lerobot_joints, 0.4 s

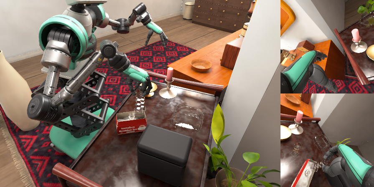R joints 3 52 39 138 65 -95 11, 419 -361 885, 0 -4 -100, 99 13 0, 21, tips 15 29 125, 24 63 125, 6 67 126, -10 43 56, -22 42 51. L joints 64 46 -36 130 48 -99 46, 498 138 886, -1 0 -100, -98 18 1, 96, tips 15 12 123, 21 -106 124, 4 -106 125, -13 -107 122, -28 -104 102. Torso joints 131. Camera 452 -965 1333, -4 80 -60, 100 4 0
{"right_j1.pos": 3.1, "right_j2.pos": 51.6, "right_j3.pos": 39.3, "right_j4.pos": 137.5, "right_j5.pos": 64.6, "right_j6.pos": -95.3, "right_j7.pos": 11.2, "right_grip.pos": 22, "right_thumb_x.pos": 15.3, "right_thumb_y.pos": 29.0, "right_thumb_z.pos": 124.6, "right_index_x.pos": 24.4, "right_index_y.pos": 63.2, "right_index_z.pos": 125.2, "right_middle_x.pos": 6.3, "right_middle_y.pos": 67.0, "right_middle_z.pos": 126.1, "right_ring_x.pos": -9.8, "right_ring_y.pos": 42.6, "right_ring_z.pos": 55.9, "right_little_x.pos": -22.0, "right_little_y.pos": 42.0, "right_little_z.pos": 50.9, "left_j1.pos": 63.6, "left_j2.pos": 46.0, "left_j3.pos": -36.5, "left_j4.pos": 130.5, "left_j5.pos": 48.3, "left_j6.pos": -98.9, "left_j7.pos": 46.1, "left_grip.pos": 100, "left_thumb_x.pos": 15.1, "left_thumb_y.pos": 12.0, "left_thumb_z.pos": 123.1, "left_index_x.pos": 21.1, "left_index_y.pos": -105.7, "left_index_z.pos": 124.2, "left_middle_x.pos": 4.0, "left_middle_y.pos": -106.2, "left_middle_z.pos": 125.3, "left_ring_x.pos": -12.5, "left_ring_y.pos": -106.9, "left_ring_z.pos": 121.6, "left_little_x.pos": -28.2, "left_little_y.pos": -104.4, "left_little_z.pos": 102.2, "t1.pos": 131.2}

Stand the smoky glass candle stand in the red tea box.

{"right_j1.pos": 2.9, "right_j2.pos": 51.1, "right_j3.pos": 37.7, "right_j4.pos": 136.8, "right_j5.pos": 66.3, "right_j6.pos": -93.3, "right_j7.pos": 7.2, "right_grip.pos": 7, "right_thumb_x.pos": 16.3, "right_thumb_y.pos": 47.6, "right_thumb_z.pos": 118.7, "right_index_x.pos": 22.9, "right_index_y.pos": 55.4, "right_index_z.pos": 123.0, "right_middle_x.pos": 6.0, "right_middle_y.pos": 55.9, "right_middle_z.pos": 122.0, "right_ring_x.pos": -9.9, "right_ring_y.pos": 42.0, "right_ring_z.pos": 56.2, "right_little_x.pos": -21.4, "right_little_y.pos": 41.3, "right_little_z.pos": 51.2, "left_j1.pos": 63.5, "left_j2.pos": 46.1, "left_j3.pos": -36.4, "left_j4.pos": 130.5, "left_j5.pos": 48.3, "left_j6.pos": -98.8, "left_j7.pos": 46.1, "left_grip.pos": 100, "left_thumb_x.pos": 15.1, "left_thumb_y.pos": 12.0, "left_thumb_z.pos": 123.1, "left_index_x.pos": 21.1, "left_index_y.pos": -105.7, "left_index_z.pos": 124.2, "left_middle_x.pos": 4.0, "left_middle_y.pos": -106.2, "left_middle_z.pos": 125.3, "left_ring_x.pos": -12.5, "left_ring_y.pos": -106.9, "left_ring_z.pos": 121.6, "left_little_x.pos": -28.2, "left_little_y.pos": -104.4, "left_little_z.pos": 102.2, "t1.pos": 131.3}
